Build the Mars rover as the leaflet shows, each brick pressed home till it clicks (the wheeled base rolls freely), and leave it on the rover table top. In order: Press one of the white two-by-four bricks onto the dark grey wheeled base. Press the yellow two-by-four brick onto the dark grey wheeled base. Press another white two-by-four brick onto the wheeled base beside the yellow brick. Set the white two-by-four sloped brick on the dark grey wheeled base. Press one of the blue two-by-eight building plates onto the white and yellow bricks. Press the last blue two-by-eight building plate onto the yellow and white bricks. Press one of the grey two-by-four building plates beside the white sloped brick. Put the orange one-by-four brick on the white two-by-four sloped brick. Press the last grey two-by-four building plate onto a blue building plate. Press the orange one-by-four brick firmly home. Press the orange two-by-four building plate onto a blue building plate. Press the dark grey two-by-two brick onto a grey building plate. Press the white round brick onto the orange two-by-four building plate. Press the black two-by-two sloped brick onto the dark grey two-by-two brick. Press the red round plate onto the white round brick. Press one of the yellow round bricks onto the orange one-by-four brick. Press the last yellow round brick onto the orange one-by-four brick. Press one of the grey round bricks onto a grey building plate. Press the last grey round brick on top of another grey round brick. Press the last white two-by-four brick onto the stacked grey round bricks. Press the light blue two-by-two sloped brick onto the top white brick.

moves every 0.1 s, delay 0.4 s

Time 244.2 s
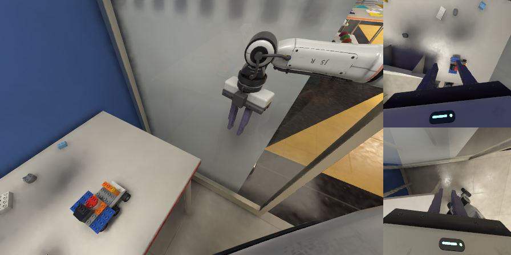C547 R540599342499600500571500429027e607531307 L396566281500600500520500598049e369525217 E485547

L445500491500489502500
L446500490500489502500
L446500488501490502500
L446500486500490502500
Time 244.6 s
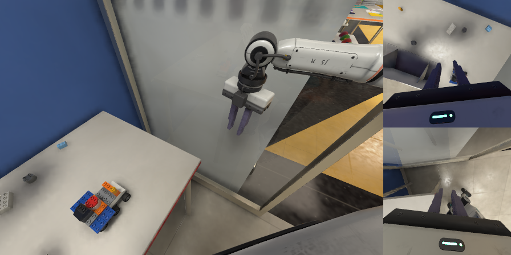C547 R540599342499600500571500429027e607531307 L373567278499600500505500600038e368529210 E485547

L447500485500489502500
L448500483500489503500e501496500
L449500480500490503500
L450501476500490502500
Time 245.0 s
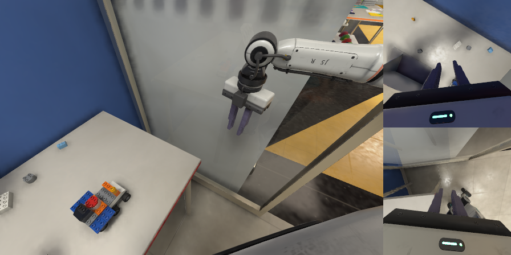C547 R540599342499600500571500429027e607531307 L349567273498600500489500599038e368530208 E485547

L453504473499489502500
L456511470499489503500
L461518469500490503500
L467526467500490502500
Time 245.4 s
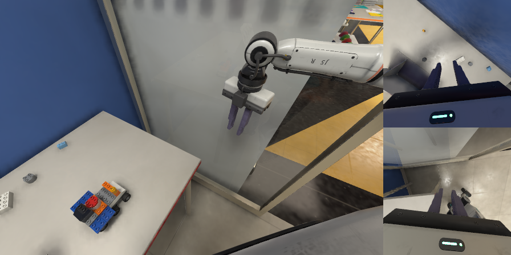C547 R540599342499600500571500429027e607531307 L327567265497600499473500596038e368529208 E485547

L473533467499489502500
L479540469499489502500
L484543472499490502500
L488546474500490502500
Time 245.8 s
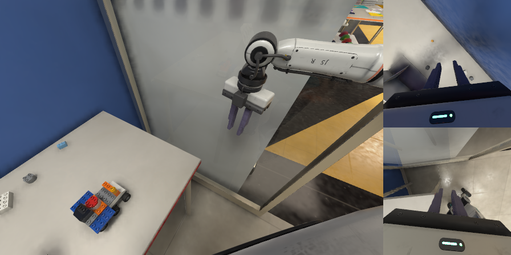C547 R540599342499600500571500429027e607531307 L309573251496600498458500591038e368529209 E485547

L491548476500490502500
L494549478500489501500
L496549480500489501500
L497549482500490501500
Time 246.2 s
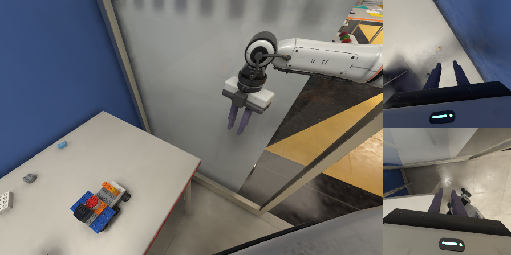C547 R540599342499600500571500429027e607531307 L301591238494600495444501583038e369533204 E485547

L498547485500491501500
L499541488500492501500
L499532491499493501500
L500517495
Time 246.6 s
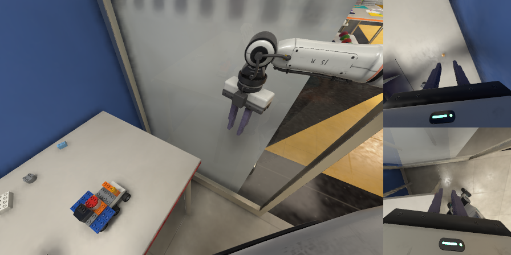C547 R540599342499600500571500429027e607531307 L298613228493600494432500573038e369537199 E485547

L500505499
hold
hold
hold
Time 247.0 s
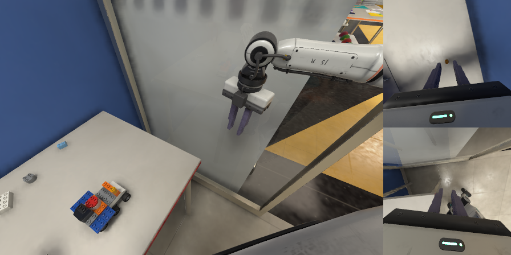C547 R540599342499600500571500429027e607531307 L298629223493599491424500565038e369539201 E485547

L499507499
L499514498
L499515498
L499513499
L500513500
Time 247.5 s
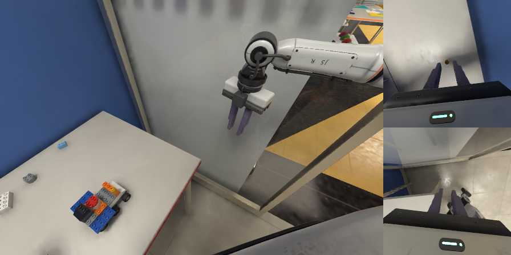C547 R540599342500600500571500429027e607531307 L298629223493599492424500565038e369540201 E485547

L500512500
L500507501
hold
hold
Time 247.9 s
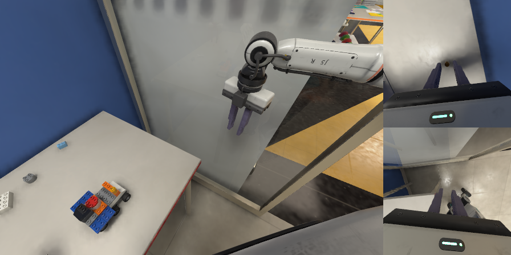C547 R540599342499600500571500429027e607531307 L298635223493599492424500565038e369542205 E485547

L500500500501500500462
hold
hold
hold
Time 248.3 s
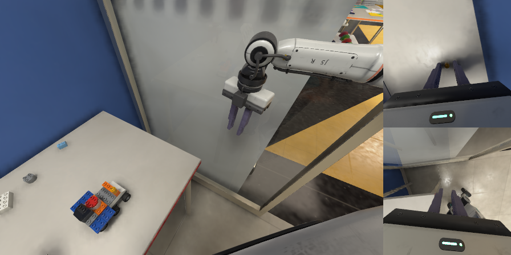C547 R540599342499600500571500429027e607531307 L298638223493599492424500565038e369543207 E485547

hold
hold
L500499500
L500493500
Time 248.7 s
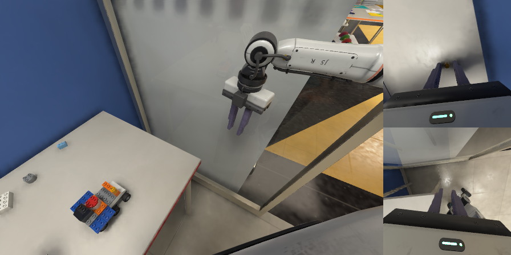C547 R540599342499600500571500429027e607531307 L298638223493599493424499565030e369543206 E485547

L500486500
L500482500
L500484500
L500490500
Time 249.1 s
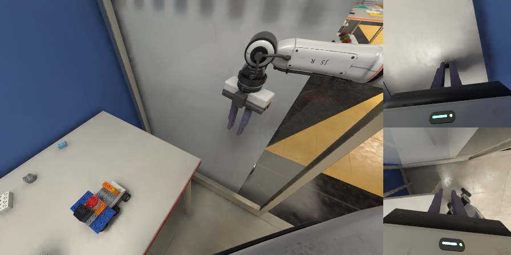C547 R540599342500600500571500429027e607531307 L298638223493599492424500565014e369543206 E485547

hold
hold
hold
L510492506499507499500
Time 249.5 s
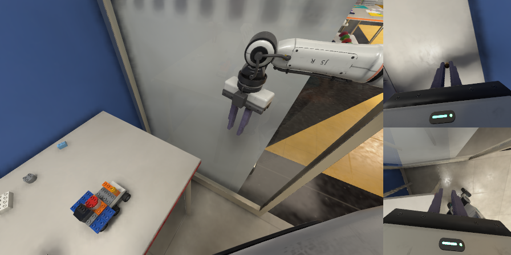C547 R540599342500600500571500429027e607531307 L297631223493599493424499565014e369540202 E485547

L520483512499516499500
L529476518500522500500
L536475522501526500500
L541476525501528500500
L544479527500529499500
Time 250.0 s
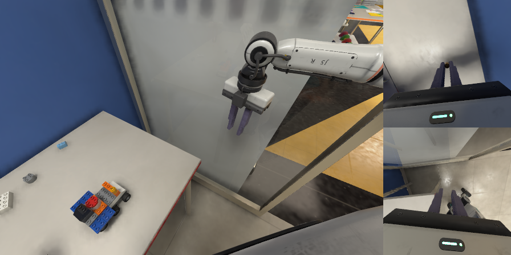C547 R541599342500600500571500429027e608531307 L299630224493599492426500568014e369539200 E485547

L545483528499530499500e505500485
L546487528499530498500e504502489
L548489529500530498500e503502494
L549491529500530498500
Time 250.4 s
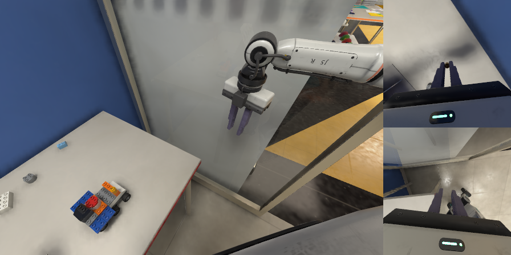C547 R540599342500600500571500429027e607531307 L314619233489599496456499590014e373536184 E485547

L548494529500530499500
L548496530500530499500
L549497530500530499500
L549499529500530499500
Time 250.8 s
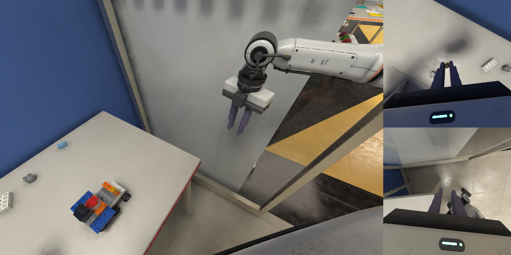C547 R540599342500600500571500429027e607531307 L333612245489599500500500600014e376536179 E485547

L549500529500530499500
L549500529500529499500
L548500529500529499500
L548500529500530499500
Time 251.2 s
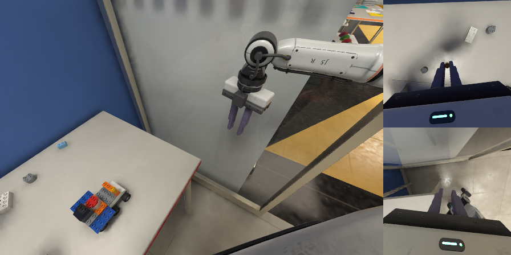C547 R540599342500600500571500429027e607531307 L354610258490599505544500590014e375535181 E485547

L549500528500530499500
L549500528500529499500
Re500500499 L548500529500529500500e495501543
L548500529500529500500
